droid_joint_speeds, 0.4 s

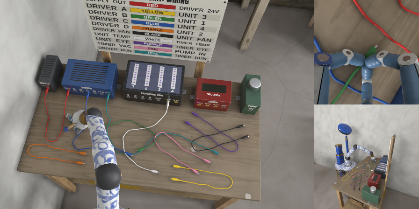R joints 4 34 27 89 21 43 -11, 580 273 19, 14 55 -82, 94 17 28, 2, tips 0 -11 133, 6 3 130, -8 6 133. Torso joints 367. Base. Camera 62 -194 1478, 41 5 -91, 12 -99 0

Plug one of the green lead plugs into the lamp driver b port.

[-0.02, -0.08, -0.01, -0.09, -0.02, 0.15, 0.08, 1.00, 0.000, 0.000, 0.000, 0.000, -0.002, 0.001, 0.000, 0.000, 0.000, 0.000, 0.000, 0.000, 0.000]
